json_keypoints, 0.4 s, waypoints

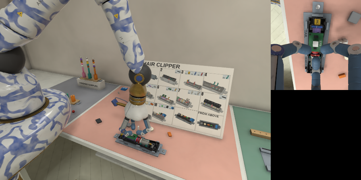R 262 -305 51, -2 11 -99, 89 -44 -7, 21, tips 0 -18 132, 16 9 133, -15 9 132. Base. Camera -147 -520 467, 81 40 -44, 44 -90 -2
{"arm": {"points": [264.9, -317.6, 170.4, 243.8, -295.7, 52.6, 280.2, -313.7, 49.7], "thumb": [0.0, -18.3, 132.4], "index": [16.4, 9.1, 132.7], "middle": [-15.3, 9.4, 132.1]}, "base": [0.0, 0.0, 0.000]}

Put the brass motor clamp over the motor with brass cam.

{"arm": {"points": [279.7, -297.6, 177.0, 246.4, -275.5, 60.5, 299.0, -293.4, 55.5], "thumb": [0.0, -27.3, 132.4], "index": [23.5, 13.1, 132.7], "middle": [-23.3, 13.3, 132.1]}, "base": [0.0, -0.1, 0.000]}
